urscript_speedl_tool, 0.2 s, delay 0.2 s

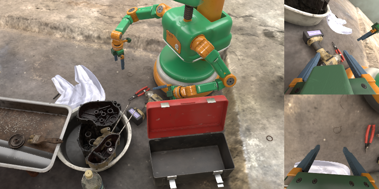R -155 1342 1307, 0 100 0, 52 0 -86, 80. L 71 1331 1029, -78 56 27, -12 -56 82, 80. Camera 1459, -1 79 62, 100 1 0

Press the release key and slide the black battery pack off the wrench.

speedl(in_tool([-0.030, 0.079, 0.020, -0.19, -0.02, 0.60]), a=5) # right
rq_move(168) # right
speedl(in_tool([0.050, -0.041, 0.019, 0.21, -0.03, 0.35]), a=5) # left
rq_move(168) # left
